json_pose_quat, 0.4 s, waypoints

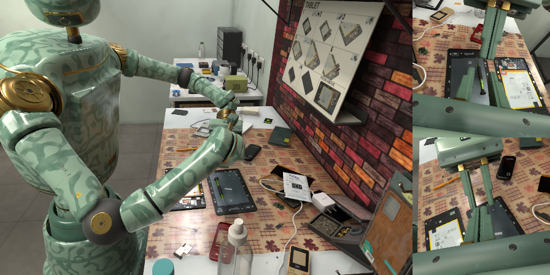R 547 -47 128, 0 79 -61, 100 0 0, 1. L 549 -8 107, 0 -85 -52, -100 0 -1, 24. Base. Camera 552 -714 553, -8 87 -48, 100 10 1
{"right": {"position": [0.547, -0.047, 0.128], "rotation": [0.313, -0.635, -0.633, -0.312], "gripper": 0.001}, "left": {"position": [0.549, -0.008, 0.107], "rotation": [0.344, 0.615, -0.618, 0.349], "gripper": 0.024}, "base": [0.000, 0.000, 0.000]}

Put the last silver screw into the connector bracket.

{"right": {"position": [0.547, -0.047, 0.129], "rotation": [0.314, -0.635, -0.633, -0.312], "gripper": 0.005}, "left": {"position": [0.548, -0.014, 0.110], "rotation": [0.343, 0.615, -0.618, 0.350]}}
